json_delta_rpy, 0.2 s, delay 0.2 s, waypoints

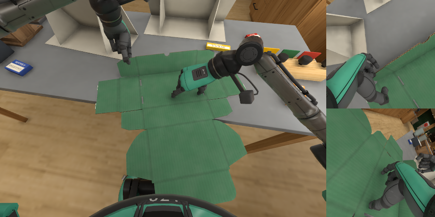R 445 -85 16, 22 3 -98, -13 99 0, 57, tips 15 -2 125, 16 95 125, 6 44 74, -10 41 66, -21 39 60. L 554 125 71, -46 -8 -88, -87 -14 47, 37, tips 15 -11 112, 15 -82 114, 7 -44 75, -10 -40 66, -21 -39 60. Base. Head 0 47. Camera 187 1 394, 46 0 -89, 0 -100 0

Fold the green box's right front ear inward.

{"right": {"position": {"x": -1.2, "y": -2.2, "z": -18.6}, "rotation": {"roll": -1.1, "pitch": 1.0, "yaw": 1.1}, "grip": 0.43, "thumb": {"thumb_x": 0.1, "thumb_y": 5.5, "thumb_z": 0.9}, "index": {"index_x": 5.0, "index_y": -3.0, "index_z": 2.0}, "middle": {"middle_x": 0.0, "middle_y": 0.0, "middle_z": 0.1}, "ring": {"ring_x": -0.1, "ring_y": 0.1, "ring_z": -0.7}, "little": {"little_x": -0.1, "little_y": 0.4, "little_z": -0.4}}, "left": {"position": {"x": 3.4, "y": 10.6, "z": -0.9}, "rotation": {"roll": 0.0, "pitch": 0.9, "yaw": 0.0}, "grip": 0.37, "thumb": {"thumb_x": -0.3, "thumb_y": 0.3, "thumb_z": -0.1}, "index": {"index_x": 0.0, "index_y": -0.6, "index_z": 0.0}, "middle": {"middle_x": -0.5, "middle_y": 0.3, "middle_z": -0.7}, "ring": {"ring_x": -0.1, "ring_y": -0.6, "ring_z": -0.4}, "little": {"little_x": 0.0, "little_y": 0.1, "little_z": -0.3}}, "base": {"forward": -0.2, "left": -0.1, "turn_left": 0.0}, "head": {"pan": 0.1, "tilt": 0.0}}
